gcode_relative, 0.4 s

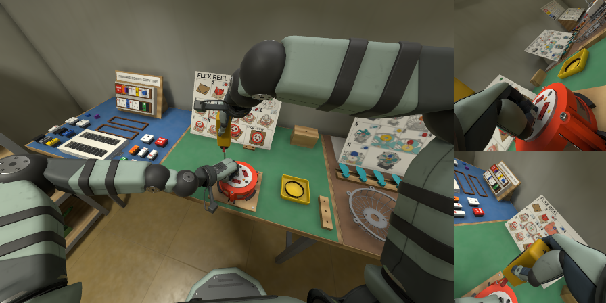R 499 -10 238, 3 19 -98, 100 1 3, 35, tips 21 19 104, 17 67 105, 3 65 105, -10 63 102. L 442 -54 72, 29 -42 -86, -49 70 -51, 0, tips 18 -37 68, 14 -43 105, 5 -36 62, -9 -34 56. Base. Camera 130 -3 521, 69 -4 -72, -6 -100 0

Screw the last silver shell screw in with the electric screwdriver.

T1 G91 G1 X0.4 Y1.0 Z-1.0 A0.0 B0.0 C0.0 S20.9
T2 G91 G1 X0.3 Y0.3 Z-0.1
